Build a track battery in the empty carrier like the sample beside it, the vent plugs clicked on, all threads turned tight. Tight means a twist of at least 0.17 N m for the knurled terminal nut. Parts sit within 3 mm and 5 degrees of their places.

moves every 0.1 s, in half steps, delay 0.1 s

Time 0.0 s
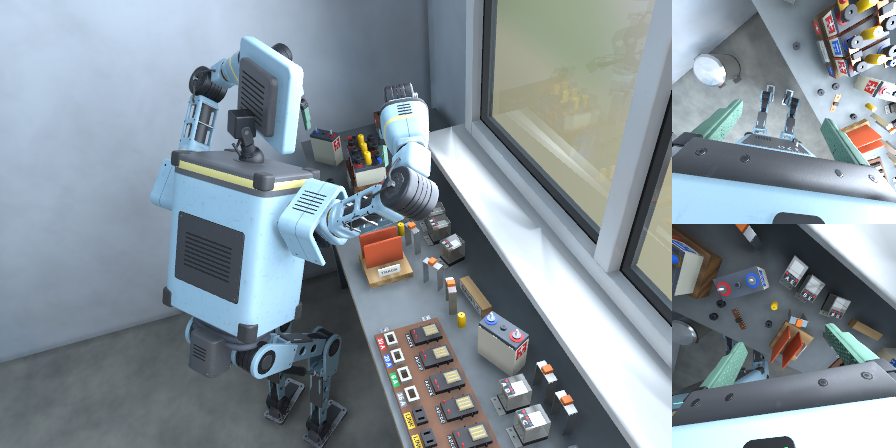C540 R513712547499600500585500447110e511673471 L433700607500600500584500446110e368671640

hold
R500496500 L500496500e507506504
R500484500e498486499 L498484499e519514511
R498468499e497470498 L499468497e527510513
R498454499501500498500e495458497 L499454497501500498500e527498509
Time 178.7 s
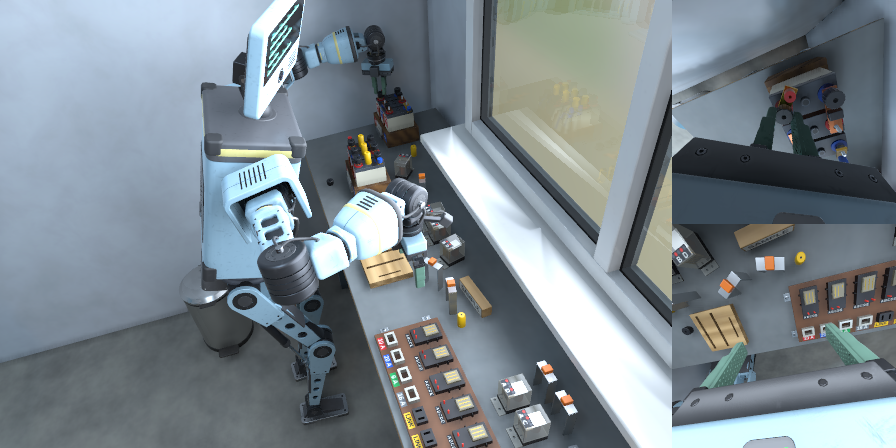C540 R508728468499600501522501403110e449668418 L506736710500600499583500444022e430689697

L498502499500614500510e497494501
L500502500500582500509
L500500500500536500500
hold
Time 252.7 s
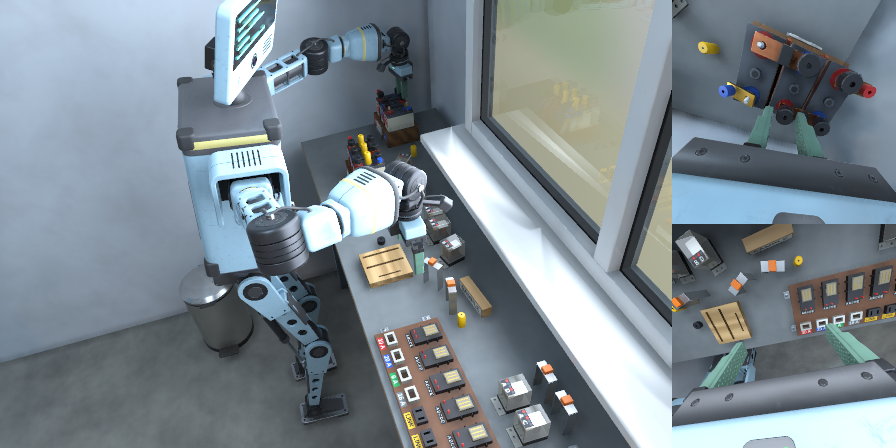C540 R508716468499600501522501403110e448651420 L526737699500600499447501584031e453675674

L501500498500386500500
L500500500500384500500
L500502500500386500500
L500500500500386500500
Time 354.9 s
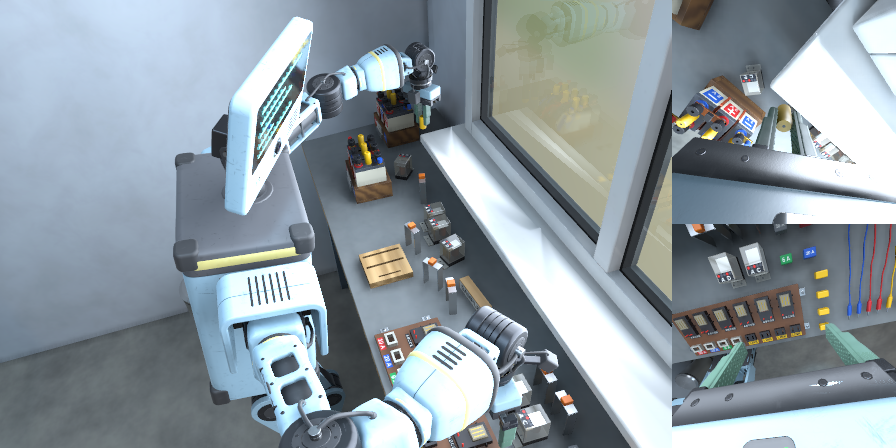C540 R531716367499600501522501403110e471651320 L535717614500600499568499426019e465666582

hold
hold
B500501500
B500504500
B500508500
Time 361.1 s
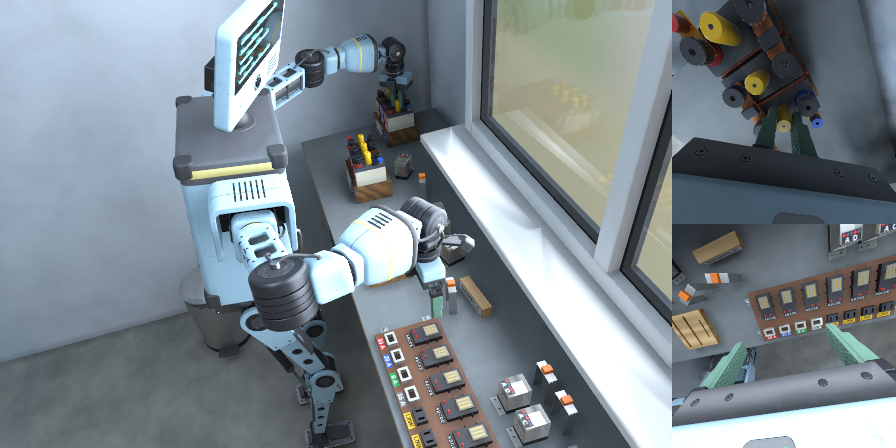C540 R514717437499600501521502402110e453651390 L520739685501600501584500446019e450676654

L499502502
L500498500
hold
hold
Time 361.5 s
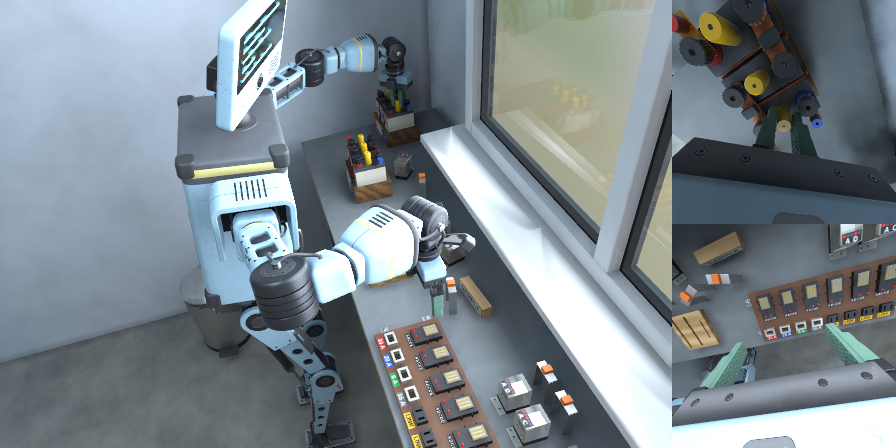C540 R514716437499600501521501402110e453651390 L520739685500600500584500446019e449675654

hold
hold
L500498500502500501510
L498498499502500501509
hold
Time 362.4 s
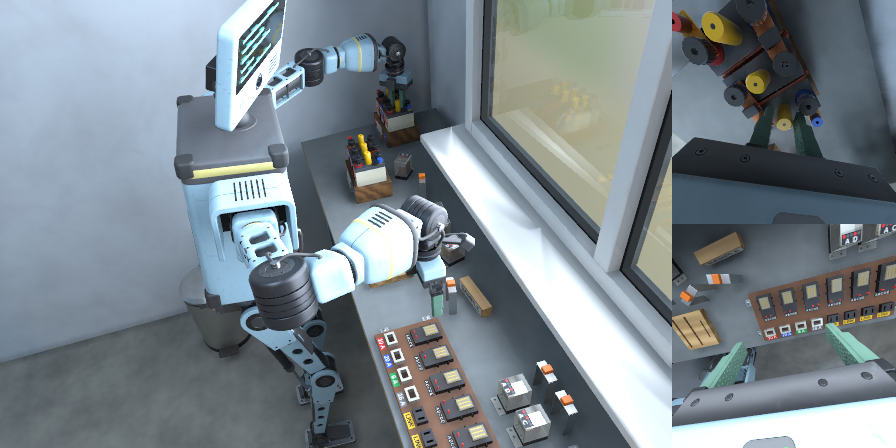C540 R514716437499600501521501402110e453651390 L520738685500600501584500446028e449675654

hold
hold
L500486500
L498468499
L491442488
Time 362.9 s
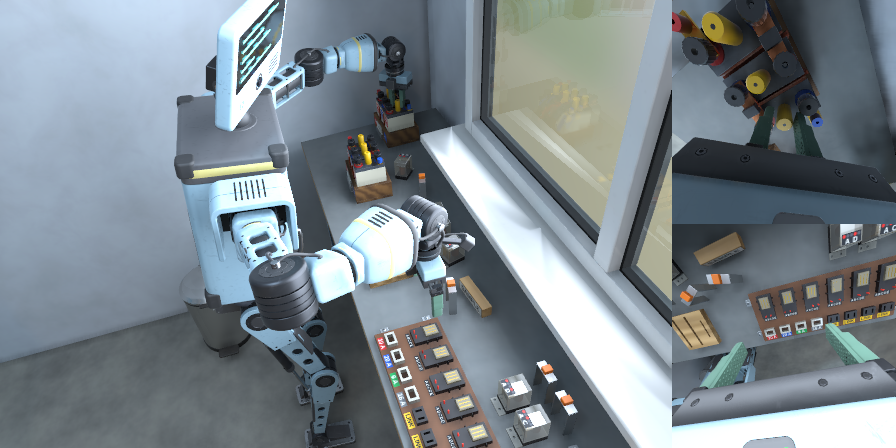C540 R514716437499600501521501402110e453651390 L520737685500600501584500446028e449675654

L479426472
L467430453
L457446439
L452462427499498502540e436474528
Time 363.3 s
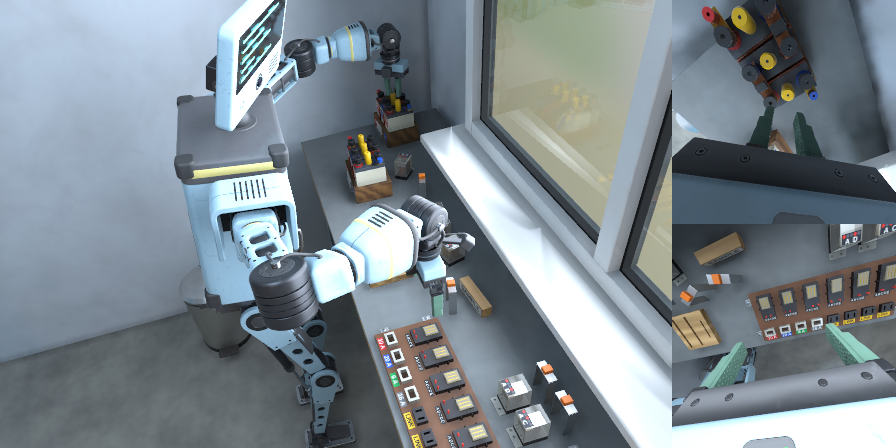C540 R514716437499600501521501402110e453651390 L516723679500600501584500446028e441667659

L446480417497498501540
L449500420497500501540
L463516444499500502530
L481516469
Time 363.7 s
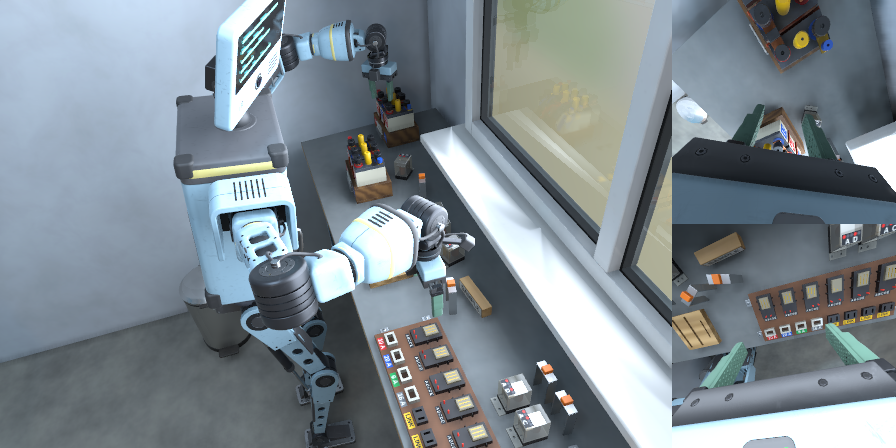C540 R514716437499600501521501402110e453651390 L504719661500600501585500447068e426665666

L494510487
L499504497
hold
hold
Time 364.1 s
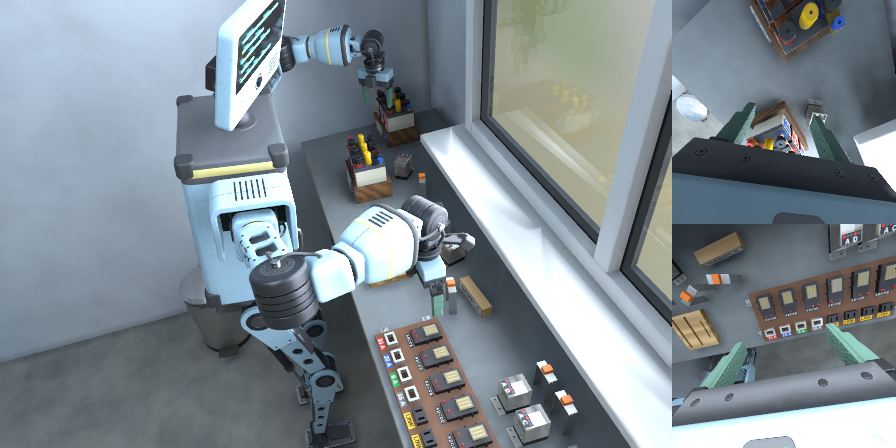C540 R514716437499600501521501402110e453651390 L502720659500600501585501447077e425665666

hold
hold
hold
hold
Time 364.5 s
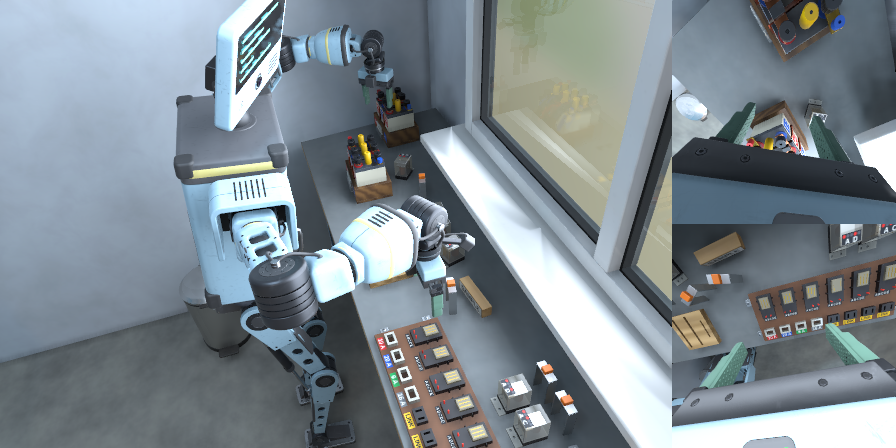C540 R514716437499600501521501402110e453651390 L502720659500600501585501447077e425665666

hold
hold
hold
hold
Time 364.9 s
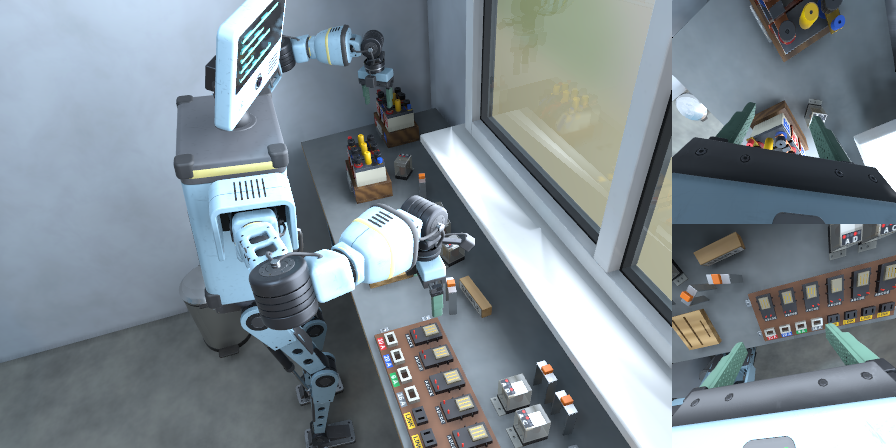C540 R514716437499600501521501402110e453651390 L502720659500600501585501447077e425665666

done
